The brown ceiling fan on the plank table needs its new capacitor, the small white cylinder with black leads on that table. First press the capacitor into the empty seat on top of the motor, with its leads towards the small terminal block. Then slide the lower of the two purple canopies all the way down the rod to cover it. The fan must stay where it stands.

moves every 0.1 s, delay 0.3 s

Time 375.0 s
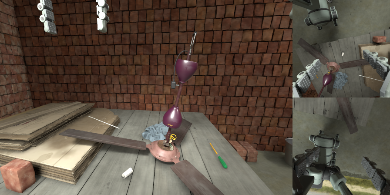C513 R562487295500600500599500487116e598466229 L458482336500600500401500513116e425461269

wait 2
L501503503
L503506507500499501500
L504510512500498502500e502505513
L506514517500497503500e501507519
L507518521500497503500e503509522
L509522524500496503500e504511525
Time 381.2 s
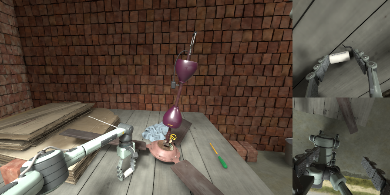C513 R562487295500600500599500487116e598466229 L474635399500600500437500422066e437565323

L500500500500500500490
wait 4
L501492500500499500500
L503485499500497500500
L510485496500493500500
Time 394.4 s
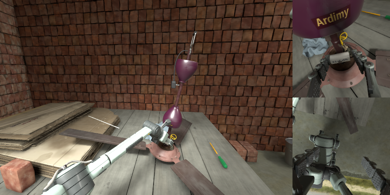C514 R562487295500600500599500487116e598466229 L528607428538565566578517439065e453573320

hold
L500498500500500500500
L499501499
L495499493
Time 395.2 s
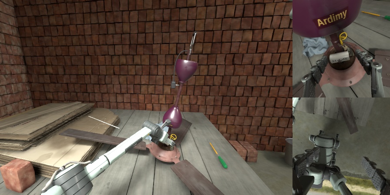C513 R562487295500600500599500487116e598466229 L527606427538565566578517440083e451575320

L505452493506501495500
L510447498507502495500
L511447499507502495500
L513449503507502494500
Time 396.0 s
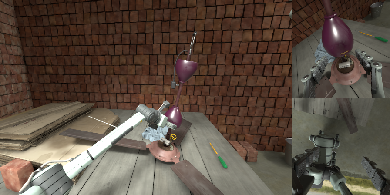C513 R562487295500600500599500487116e598466229 L527573419547549573578517439083e440573321

L521480524
L518486520501500499500
L512491514
L506496507
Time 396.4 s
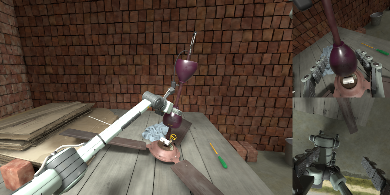C513 R562487295500600500599500487116e598466229 L536558426550543575578517439083e450563324

L502499502
hold
hold
hold
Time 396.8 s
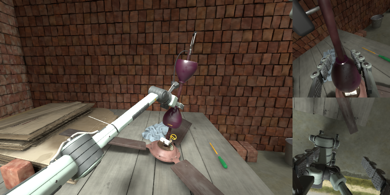C513 R562487295500600500599500487116e598466229 L541554433550542576578517439058e459555325

hold
L500500501500500500473
hold
hold
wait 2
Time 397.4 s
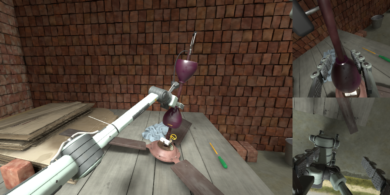C513 R562487295500600500599500487116e598466229 L542554433550542576578517439058e459555325

hold
hold
hold
hold
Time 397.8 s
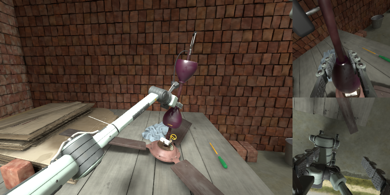C513 R562487295500600500599500487116e598466229 L542553433550542576578517439040e459555325

hold
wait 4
L499505499
L497511500
L496521500
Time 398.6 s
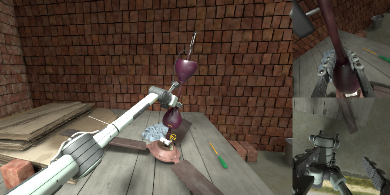C513 R562487295500600500599500487116e598466229 L542553433550542576578517440035e459555325

L495530501
L494535501
L493536500
L493536500
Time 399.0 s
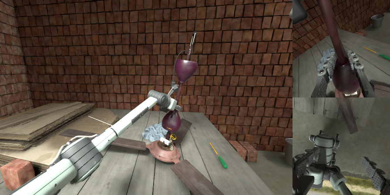C513 R562487295500600500599500487116e598466229 L540559433550542576578517440035e458558325

L493536500
L493535500
L494531500
L495524500
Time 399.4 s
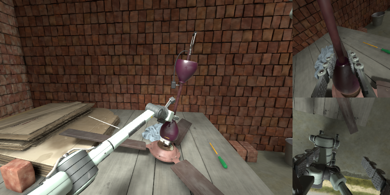C513 R562487295500600500599500487116e598466229 L538572434550541576578517440035e455566323

L496518500
L497513500
L498511500
L498509500
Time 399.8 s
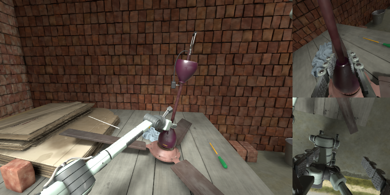C513 R562487295500600500599500487116e598466229 L536585434550541576578517439035e454572321

hold
hold
L499506500499500501540
L499505500499500501540
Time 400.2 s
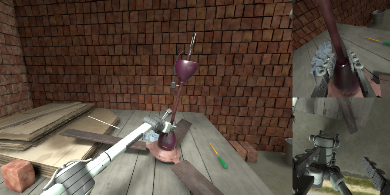C513 R562487295500600500599500487116e598466229 L535587434550541576578517439035e453573321

L499504500499500501540
L499503499499500501540
L496499495499500501540
L494493490500500500540
L490486483500500500540
L486483477500500500540
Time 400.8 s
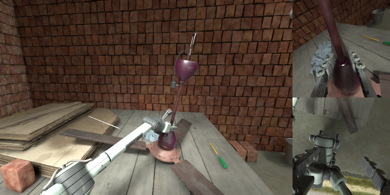C513 R562487295500600500599500487116e598466229 L535588434550542576578517439044e453573321

L483480474500500500540
L483479473
L484480474e477507494
L485482476
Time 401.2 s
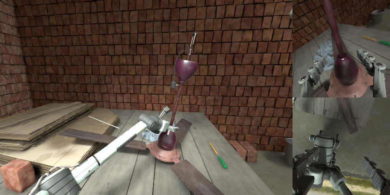C513 R562487295500600500599500487116e598466229 L530581425550541576578517440096e444577319

L488486481
L493490487
L497496494
L499499499
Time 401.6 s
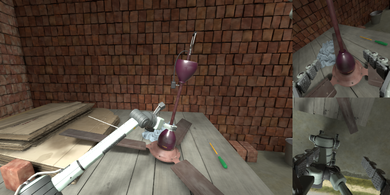C513 R562487295500600500599500487116e598466229 L523573414550541576578517440116e433580317

hold
hold
hold
hold
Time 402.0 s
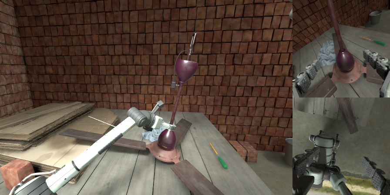C513 R562487295500600500599500487116e598466229 L521571412550542576578517440116e430580316

hold
hold
hold
hold
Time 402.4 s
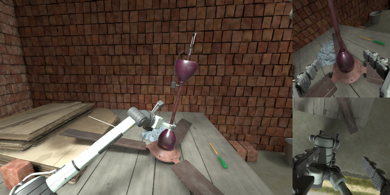C513 R562487295500600500599500487116e598466229 L521571412550542576578517439116e430580316

hold
hold
hold
hold
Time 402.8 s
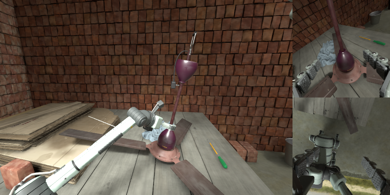C513 R562487295500600500599500487116e598466229 L521571412550542576578517439116e430580316

done
